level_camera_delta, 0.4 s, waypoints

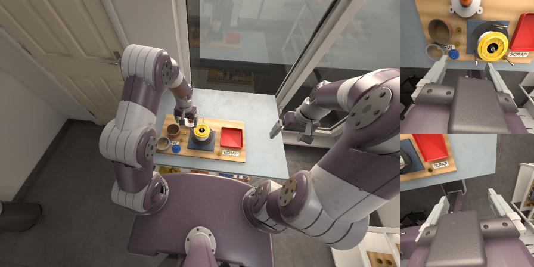R 339 520 285, 0 100 0, 99 0 -12, 94. L -71 658 443, -1 100 2, 96 1 -27, 88. Base. Head 7 60. Camera 884, 0 87 49, 100 0 0

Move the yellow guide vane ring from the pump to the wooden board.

R501500500500500500500 L579524503499483498500 B500500500
